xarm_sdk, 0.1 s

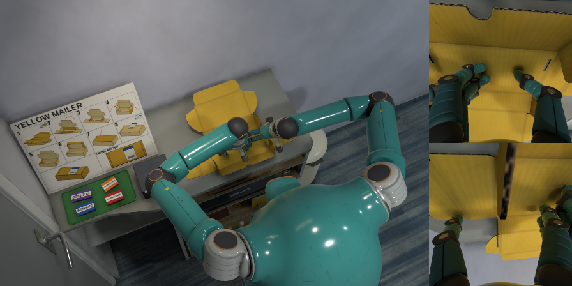R 473 -100 874, 53 11 -84, -7 99 9, 126, tips 0 -76 145, 12 74 147, -12 74 147. L 439 24 871, 17 -3 -98, 2 100 -3, 44, tips 0 32 145, 12 -33 147, -12 -25 146. Base. Camera -247 338 2332, 45 -16 -88, -39 -92 -4
right.set_servo_cartesian([472.6, -99.9, 873.8, 174.2, 32.2, -178.9])
right.set_gripper_position(850)
right.move_thumb(0.0, -75.5, 145.0)
right.move_index(11.5, 74.1, 147.4)
right.move_middle(-11.5, 73.8, 146.5)
left.set_servo_cartesian([439.4, 24.4, 871.5, -178.4, 10.0, 179.3])
left.set_gripper_position(294)
left.move_thumb(0.0, 31.9, 145.4)
left.move_index(11.5, -32.7, 146.9)
left.move_middle(-11.5, -25.0, 145.8)
base.move(0.0, 0.0, 0.0)

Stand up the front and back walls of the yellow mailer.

right.set_servo_cartesian([472.2, -96.8, 874.7, 173.5, 32.0, -178.9])
right.move_thumb(0.0, -75.2, 145.2)
right.move_index(11.5, 87.5, 140.6)
right.move_middle(-11.5, 73.6, 146.6)
left.set_servo_cartesian([440.7, 23.6, 857.0, -180.2, 10.1, 179.6])
left.set_gripper_position(379)
left.move_thumb(0.0, 31.3, 145.4)
left.move_index(11.5, -47.7, 150.0)
left.move_middle(-11.5, -34.1, 146.8)
